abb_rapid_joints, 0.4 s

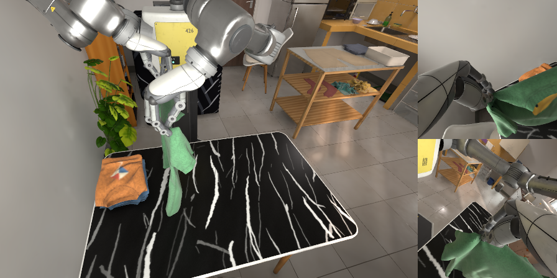R joints 130 71 -131 112 -10 46 98, 493 -112 1178, -1 9 -100, -10 99 9, 0, tips 18 47 134, 27 55 136, 6 47 132, -11 52 132. L joints 93 22 -50 62 99 -74 -24, 728 -112 1177, 2 -8 -100, -13 99 -8, 0, tips 19 -49 132, 26 -61 136, 8 -56 135, -11 -52 132. Torso joints 716. Base. Camera 1094 -113 1461, -71 20 -67, 23 97 4
T_ROB_R: MoveAbsJ [130.5,70.6,-131.2,111.6,-10.5,46.0,98.4], vmax, fine, tool0;
T_ROB_R: g_MoveTo 0.0;
T_ROB_R: Set_thumb [18.0,47.0,134.1];
T_ROB_R: Set_index [27.0,55.1,136.1];
T_ROB_R: Set_middle [6.0,47.0,131.6];
T_ROB_R: Set_ring [-11.5,51.8,131.5];
T_ROB_L: MoveAbsJ [93.2,22.2,-49.8,62.1,99.1,-74.3,-23.9], vmax, fine, tool0;
T_ROB_L: g_MoveTo 0.0;
T_ROB_L: Set_thumb [18.5,-49.0,131.6];
T_ROB_L: Set_index [26.0,-61.2,136.0];
T_ROB_L: Set_middle [8.4,-56.1,134.9];
T_ROB_L: Set_ring [-11.0,-52.1,131.5];
Set_torso [715.9];
Set_base [0.0,0.0,0.0];

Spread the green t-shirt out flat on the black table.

T_ROB_R: Set_thumb [24.4,89.8,107.6];
T_ROB_R: Set_index [17.0,26.6,120.9];
T_ROB_R: Set_middle [5.2,41.5,127.7];
T_ROB_R: Set_ring [-11.5,52.2,131.4];
T_ROB_L: Set_thumb [23.5,-84.0,109.6];
T_ROB_L: Set_index [20.5,-34.0,122.4];
T_ROB_L: Set_middle [5.8,-43.7,128.2];
T_ROB_L: Set_ring [-11.0,-52.0,131.5];
